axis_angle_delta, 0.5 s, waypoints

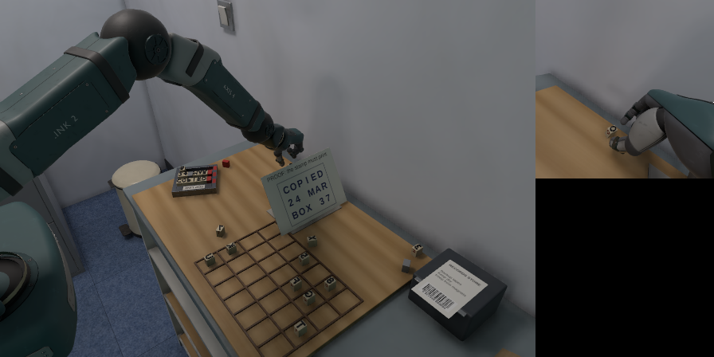R 741 257 70, 12 26 -96, 99 5 14, 16, tips 16 25 125, 15 69 126, 6 43 74. Base. Camera 207 -482 655, 43 69 -58, 82 -57 -6

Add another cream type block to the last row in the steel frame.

position: 0.8 1.1 -0.4; rotation: -0.66 -0.23 0.71 53.6; gripper: 1.6; thumb: 0.0 0.0 0.0; index: 0.0 0.0 0.0; middle: 0.0 0.0 -0.1
base: 0.0 0.0 0.0
